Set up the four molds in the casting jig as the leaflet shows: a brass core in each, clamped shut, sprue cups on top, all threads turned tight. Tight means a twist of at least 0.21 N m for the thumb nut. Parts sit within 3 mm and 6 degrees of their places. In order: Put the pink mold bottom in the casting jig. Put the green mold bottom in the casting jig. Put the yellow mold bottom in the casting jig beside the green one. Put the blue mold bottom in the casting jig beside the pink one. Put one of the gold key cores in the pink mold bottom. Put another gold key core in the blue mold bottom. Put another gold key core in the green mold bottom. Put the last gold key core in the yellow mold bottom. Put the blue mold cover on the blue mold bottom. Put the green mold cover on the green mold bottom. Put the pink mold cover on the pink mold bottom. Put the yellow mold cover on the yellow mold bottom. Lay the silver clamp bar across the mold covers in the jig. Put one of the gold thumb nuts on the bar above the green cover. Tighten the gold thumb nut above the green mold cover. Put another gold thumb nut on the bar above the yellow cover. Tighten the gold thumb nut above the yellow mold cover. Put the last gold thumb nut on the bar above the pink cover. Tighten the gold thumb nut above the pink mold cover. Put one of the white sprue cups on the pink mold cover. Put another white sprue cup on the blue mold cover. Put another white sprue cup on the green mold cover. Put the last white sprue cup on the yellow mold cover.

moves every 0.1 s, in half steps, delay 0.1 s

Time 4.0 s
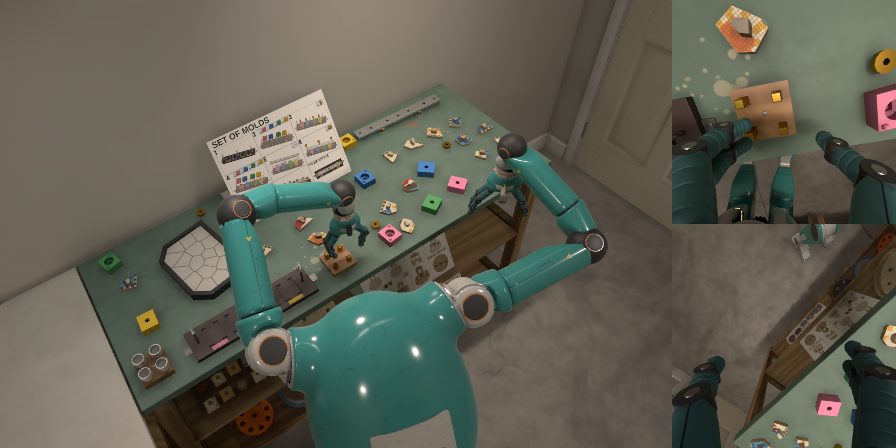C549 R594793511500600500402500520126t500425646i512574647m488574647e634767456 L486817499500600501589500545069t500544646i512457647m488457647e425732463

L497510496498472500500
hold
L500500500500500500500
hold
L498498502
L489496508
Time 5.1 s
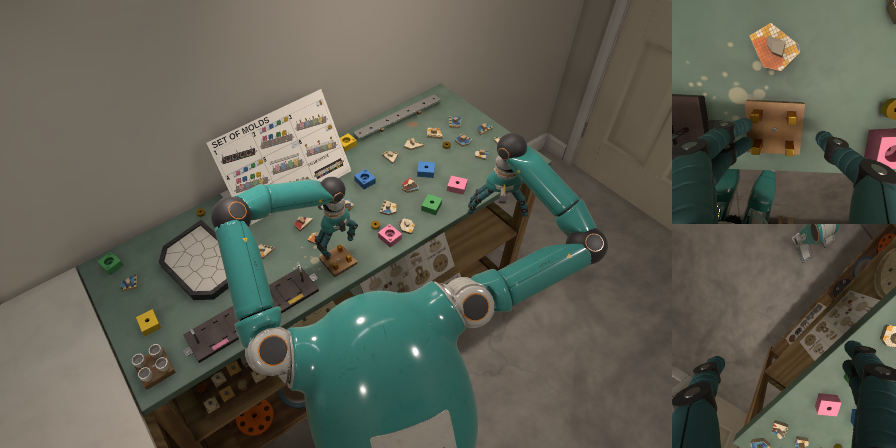C549 R594793511500600500402500519126t500425646i512574647m488574647e634767456 L479818505500600500583500556069t500544646i512457647m488457647e422734463

hold
hold
L500512502
L498526502e505504505
L498536502
L500540500
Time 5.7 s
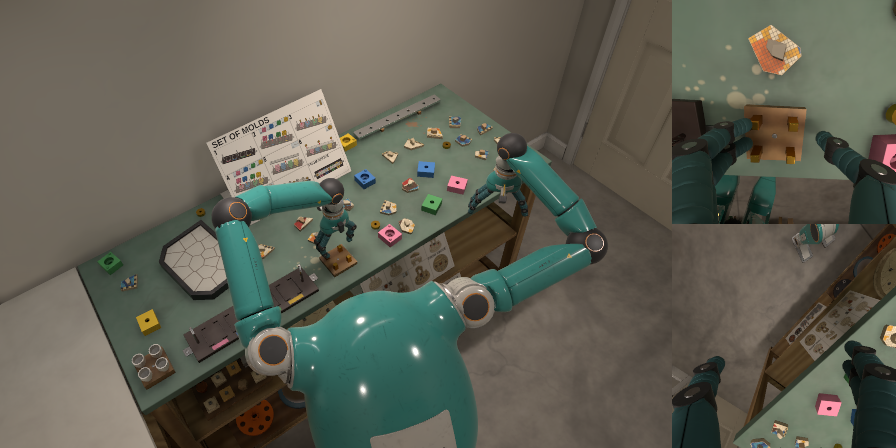C549 R594793511500600500402500520126t500425646i512574647m488574647e634767456 L478822505500600500583500556069t500544646i512457647m488457647e423735464

L500542498
L500534500
R500500500 L500520500
L500520500i500504501
hold
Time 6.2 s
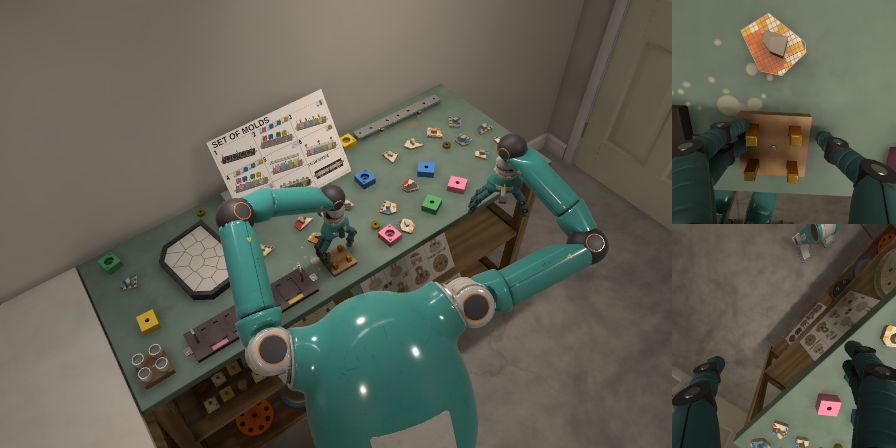C549 R594793511500600500402500519126t500425646i512574647m488574647e634767456 L478827505499600499583502556071t500544646i512455646m488457646e424738465

Li500505501
hold
L495510497503500493500i500506501m500501502
L493500495504500491500
L495484497i500505501
